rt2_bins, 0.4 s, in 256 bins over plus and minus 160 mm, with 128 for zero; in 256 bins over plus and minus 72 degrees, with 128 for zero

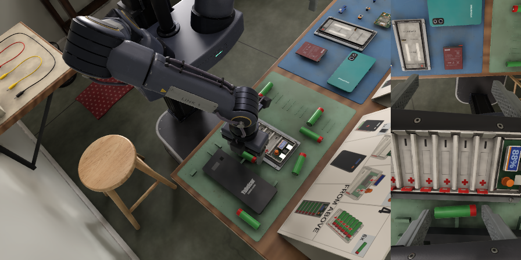R 512 -142 28, -1 -1 -100, 97 25 -1, 76. L 411 279 235, 0 0 -100, 0 -100 0, 110. Base. Camera 780 -364 742, -51 20 -84, 63 75 -20

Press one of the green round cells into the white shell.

0 127 128 127 128 127 128 132 128 128 128 128 128 128 0 128 128 128
